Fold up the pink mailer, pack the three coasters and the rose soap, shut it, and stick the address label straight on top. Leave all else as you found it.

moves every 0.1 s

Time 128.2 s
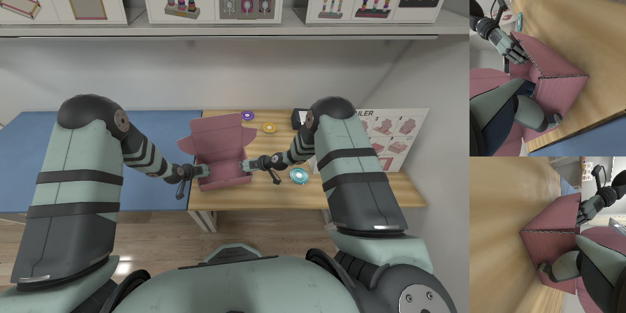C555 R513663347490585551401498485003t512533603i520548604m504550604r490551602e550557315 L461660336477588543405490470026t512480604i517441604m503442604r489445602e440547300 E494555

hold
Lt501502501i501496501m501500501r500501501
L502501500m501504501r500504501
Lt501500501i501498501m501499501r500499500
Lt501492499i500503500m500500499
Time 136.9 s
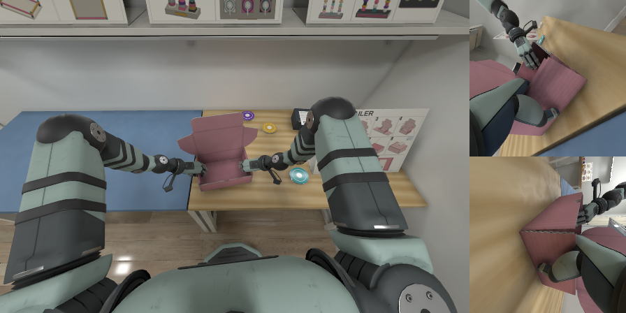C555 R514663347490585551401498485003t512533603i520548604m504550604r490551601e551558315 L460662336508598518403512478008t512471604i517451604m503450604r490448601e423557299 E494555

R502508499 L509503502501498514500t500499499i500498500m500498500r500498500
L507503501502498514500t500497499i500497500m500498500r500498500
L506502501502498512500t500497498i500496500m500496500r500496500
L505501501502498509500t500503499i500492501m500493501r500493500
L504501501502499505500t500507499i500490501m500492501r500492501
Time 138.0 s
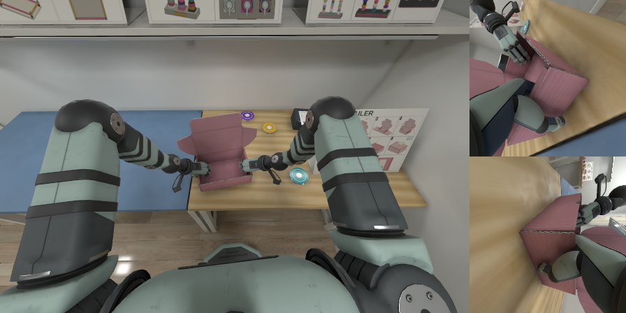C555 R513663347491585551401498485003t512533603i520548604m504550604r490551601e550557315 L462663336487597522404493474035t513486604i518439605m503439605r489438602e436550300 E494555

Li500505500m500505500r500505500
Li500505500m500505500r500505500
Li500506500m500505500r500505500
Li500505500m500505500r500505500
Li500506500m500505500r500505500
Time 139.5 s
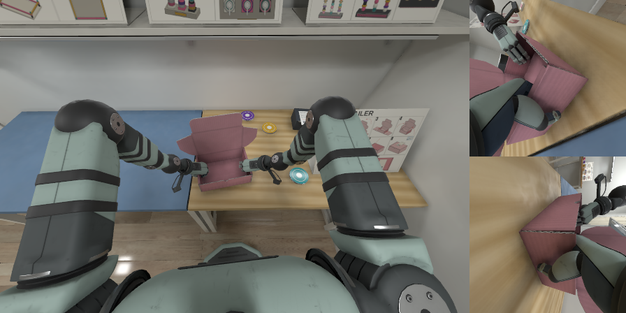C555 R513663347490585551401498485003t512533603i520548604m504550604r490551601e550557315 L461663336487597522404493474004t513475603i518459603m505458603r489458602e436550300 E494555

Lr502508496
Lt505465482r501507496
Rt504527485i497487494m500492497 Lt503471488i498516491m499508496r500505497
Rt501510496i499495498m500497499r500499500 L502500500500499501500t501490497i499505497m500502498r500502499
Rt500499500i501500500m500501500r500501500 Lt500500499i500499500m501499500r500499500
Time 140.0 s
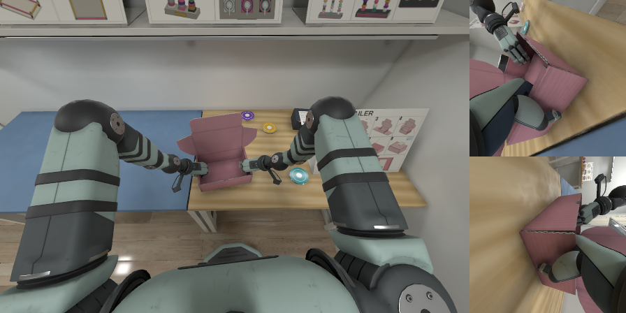C555 R513663347490585551401498485004t512533603i518549604m504550604r490551602e550557315 L461663336487597522404493474004t513476604i518460604m502459604r489458602e436550300 E494555

Ri501501500 Lt500500499i500499500
Rt501500500i501501500m500501500r500501500 Lt501500500i500499500m501499500r500499500
Rt501500500i500501500m500501500r500502500 Lt500499500i500499500m500499500r500499500
Rt501498500i501503500m500503500r500504500 Lt500501500i500497500m500497500r501497500
Rt501492500i500508501m500507500r500507500 Lt500504500i501491500m500490500r501492500
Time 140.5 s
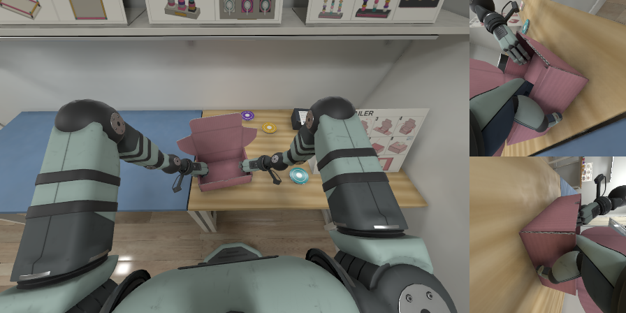C556 R513663346490585551401498485009t512529604i520551604m504552604r490554602e550557315 L462663336487597522404493474009t513479603i517457605m505456604r490456602e436550300 E494555

Rt501487500i499511501m500509500r500508500 Lt500508501i500485501m500486501r500486500
Rt500489501m500507501 Lt500510501i500485501m499486501r500489500
Rt500494501i498504501m500503501r500502500 Lt500508501r499491500
Li500495500m499495501r499494500
hold
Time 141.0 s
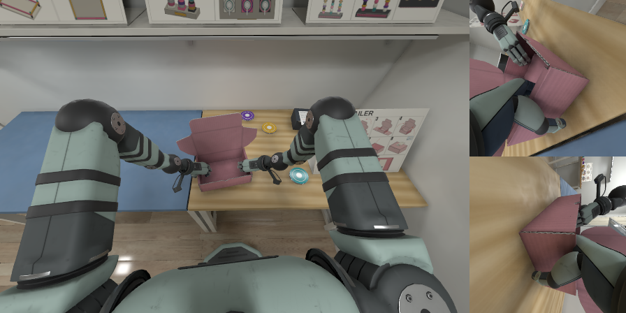C556 R513663346490586551401497485030t513518605i518561606m504560605r490561602e550558315 L462663336487597522404493474037t512490604i518440606m504440605r489441602e436550300 E494555

hold
R503505499 L500498499501500500500t500498500r500499500
R503492497499499499500 L500485495505501499500t501497500
R503475494496499499500 L498470490509501498500t501496500
R504457491493500500500 L495458483511500497500t500496500
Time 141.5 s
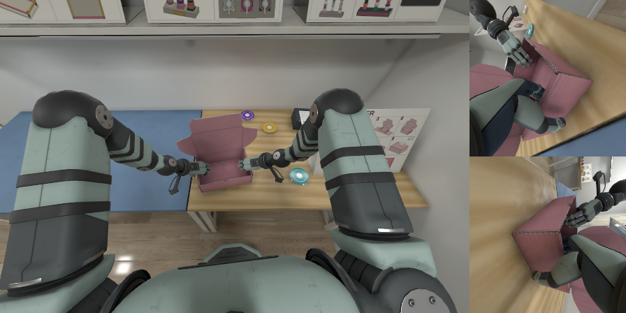C556 R514657344491588546401498484030t513518605i518561606m504560605r490561602e549552312 L461655333489595530403497474035t513488604i518440605m504440606r489439602e434544296 E494555

R508450488491502499500 L490454478511498496500t500496500
R519458488489506500500 L481462476504493495500
R530471490487510501500 L473473476496489494500t500497500
R537482492486513502500 L469482477491487493500t500497500
R537486493487514502500 L470485479489486493500
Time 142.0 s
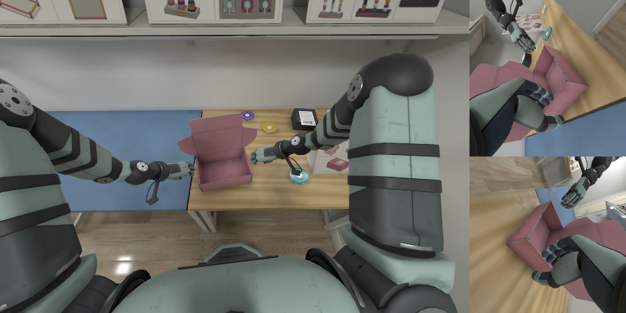C556 R527640339495596528400495500030t513518605i518561606m504560605r490561602e556534305 L449639322493596527409506459031t513483604i518440605m504440606r489439602e423529286 E494555

R534487493488512502500 L473488481490487494500
R528489493491510502500 L477489483492490495500
R516494495495506501500 L487494489495494497500
R506498498
R501500500 L500500499
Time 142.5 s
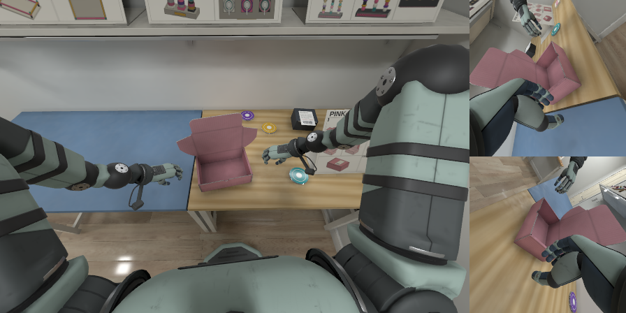C556 R537636337496598517401494513030t513518605i518561606m504560605r490561602e564530301 L441635316496598517415506447030t513482604i518440605m504440606r489439602e417525279 E494555

L500500500
hold
hold
R501499498 L500499498
R502500498 L499500497
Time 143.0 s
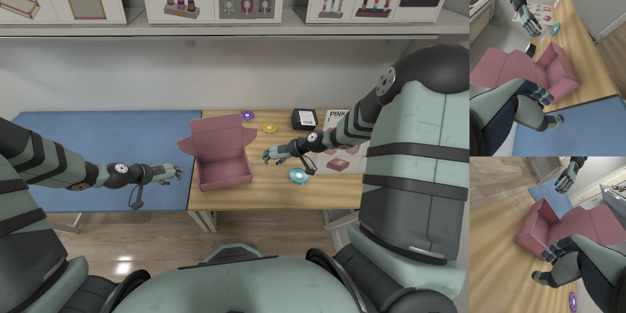C556 R537637337496598517401494513030t513518605i518561606m504560605r490561602e564530301 L441635316496598517415506447030t513482604i518440605m504440606r489439602e417525278 E494555

L499500498
R501500499
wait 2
Ri500501500m500501500
Rt500491501i500512499m500507500r499503501
Rt499473499i500529496m500518500r499514501
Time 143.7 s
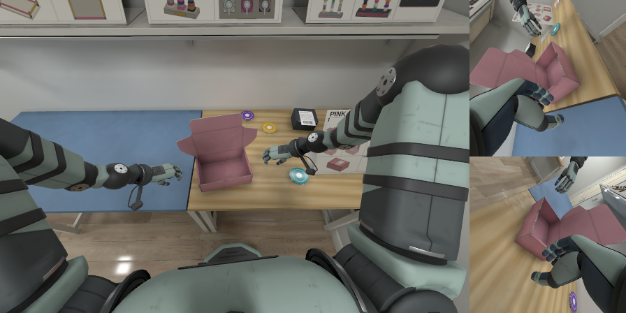C556 R537637337496598517401494513039t513514605i518567605m504564605r490562602e564530301 L441635316496598517415506447030t513482604i518440605m504440606r489439602e416525278 E494555

Rt499460491i500542488m500538492r499531497
Rt499461484i500538485m500543486r500539490
Rt499474485r501535486
Rt501487491m500516491r501522489
Rm500506496r500512493
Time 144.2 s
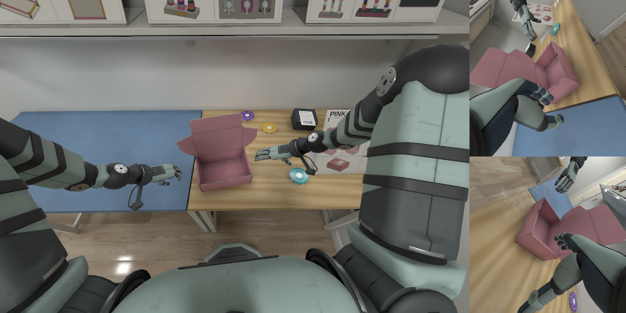C556 R537637337496598517401494513081t512470591i518609591m503609592r490608590e564530301 L441635316496598517415506447030t513482604i518440605m504440606r489439602e416525278 E494555

Rt501497497
R505501499499501500500t500503502i500496503m500497503r500496503
R516505498498502500500t500508506i500492506m500492506r500492506
R528509498496504500500t500511508i500489508m500489508r500491506
R538511498495505500500i500494504m500494504r500494504
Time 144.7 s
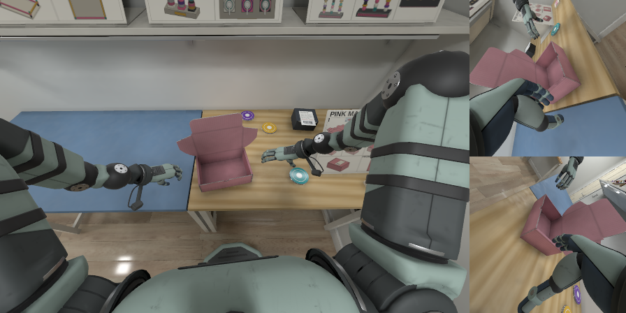C556 R545639337497599513402494517081t512477596i518601597m504602598r490603594e568532302 L441636316496598517415506447030t513482604i518440605m504440606r489439602e417525278 E494555

R544513498495505500500i500495503m500495503r500495503
R545514498495505500500i500497501m500499500
R544514498494506500500t500493495i500501500r500500501
R542513498494506500500t500496497i500499501m500499501r500499501
R538512498495505500500t500501501
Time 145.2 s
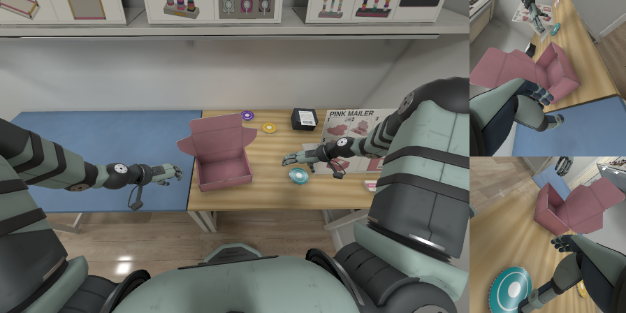C556 R566646336497600504404496526081t513476595i518600598m504600599r490600596e582541301 L441635316496598517415506447030t513482604i518440605m504440606r489439602e416525278 E494555

R530509498497504500500t500510505i499495502m500498501
R521506498498503500500t500500499i500499500m500500501
R510502498499501500500t500501500i500501500m500500501
Rt500506503i500497502m500498501
Rt500499500i500502499m500499500
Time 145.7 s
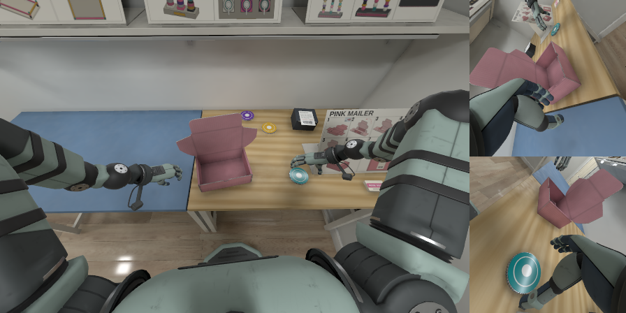C556 R575649336497600501405496530081t513481598i518597599m504599600r490599597e587545300 L441635316496598517415506447030t513482604i518440605m504440606r489439602e416525278 E494555

Rt500499500i500501500
hold
Rm500501500
R499499500
R498499500
hold
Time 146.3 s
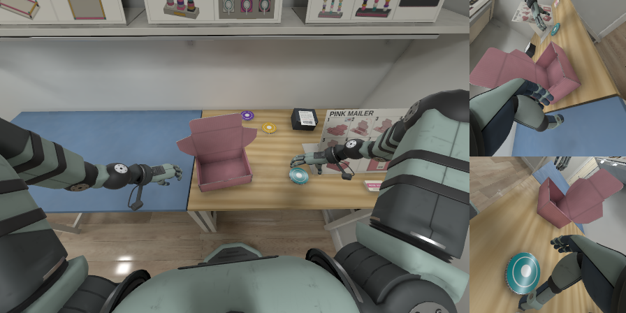C556 R575649336497600501405497530081t512480598i518599599m504599600r490599597e587545300 L441635316496598517415506447030t513482604i518440605m504440606r489439602e416525278 E494555

hold
hold
R500511499
R500523500
R500531500
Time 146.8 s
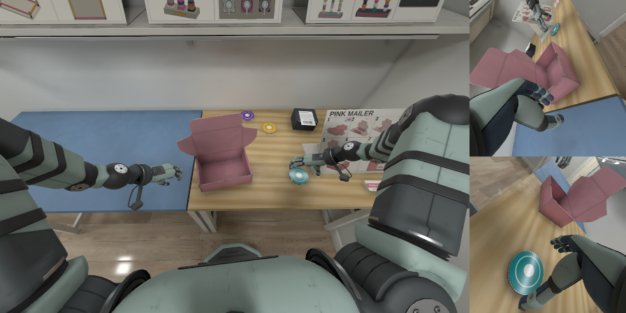C556 R575654336497600501405497530081t512480598i518599599m504599600r490599597e588549302 L441635316496598517415506447030t513482604i518440605m504440606r489439602e416525279 E494555

R499532500
R499528499
R500521499
R500511499
hold
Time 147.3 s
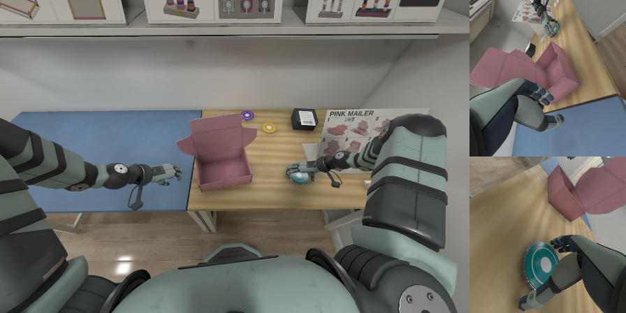C556 R575666336497600501405497530081t512480598i518599599m504599600r490599597e589561304 L441635316496598517415506447030t513482604i518440605m504440606r489439602e416525278 E494555

hold
hold
Rt500503502i500493504m500496503r500496502
Rt500507504i500490505m500492504r500493504
Rt500510505i500488505m500489504r500490505
Rt500509504i500488503m500488503r500489503
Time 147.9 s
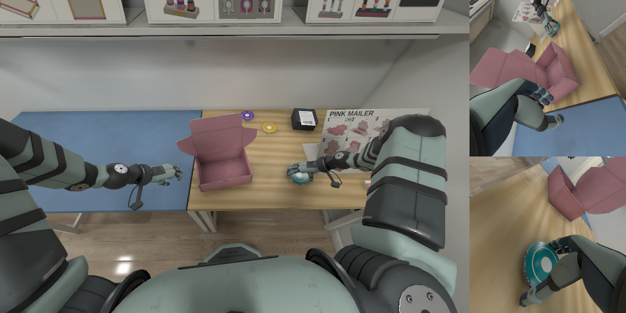C556 R575666336497600501405497530081t512485601i518590604m504592604r490593600e589561304 L441635316496598517415506447030t513482604i518440605m504440606r489439602e416525278 E494555

Rt500510503i500497500m500489501r500489502
Rt500511503i500504499m500493501r500494500
Rt501500500i500503499m500499500r500495500
Rt501515503i500486502m500495501r500495500
Rt501533503i499474503m500489501
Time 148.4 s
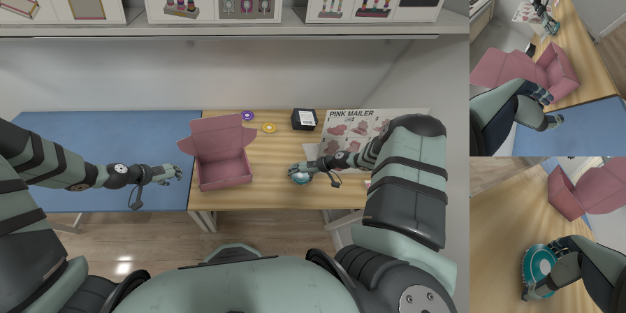C556 R575666337497600501405497530081t512490603i518585605m504586605r490582602e589560304 L441635316496598517415506447030t513482604i518440605m504440606r489439602e416525278 E494555

Rt502548499i499470500m500485500r500493501
Rt501544500i499475501r500493501
Rt501545500i499474499m500484499
Rt501542500r501494500
Rt501541501i499475499m501485499r501495500
Rt500540502i499476500m501486500
R500492498t500537502i499478500m501487500
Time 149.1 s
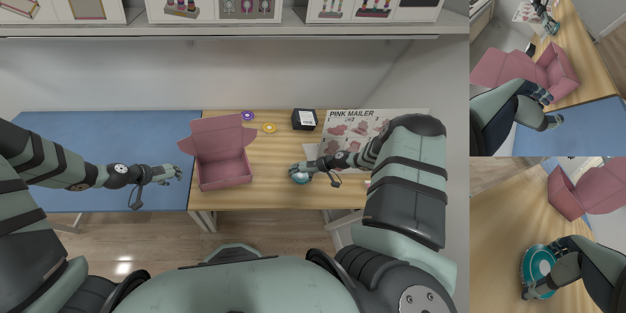C556 R575666337497600501405497530079t513490604i518581605m503583605r489580602e589560304 L441636316496598517415506447030t513482604i518440605m504440606r489439602e416525279 E494555

R500478498t500536502i499480500m500488500
R499462499t500542501i499477500m500487500
R498451499t501549499i499473499m500484499r501494501
R491449499t501550499i499472499
R479455501t501550498
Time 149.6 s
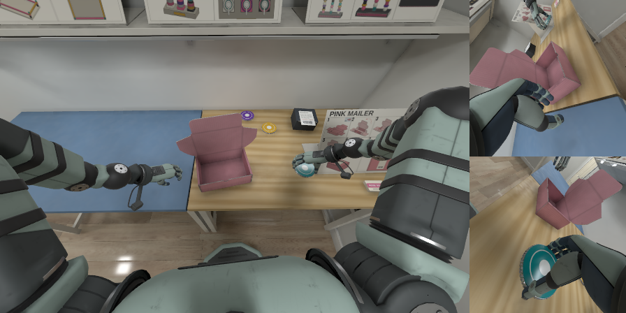C556 R573645336497600501405497530079t513491604i518581605m503583605r490580602e586544300 L441635316496598517415506447030t513482604i518440605m504440606r489439602e416525278 E494555

R465469502t500545500i499474499m501485499r501495500
R454485502t500541501i499476500m501486500
R447496502t499539502i499477500r501496500
R446500502t499538502i499478500m501487500r501495500
R446501502t500544501i499475500m501485500
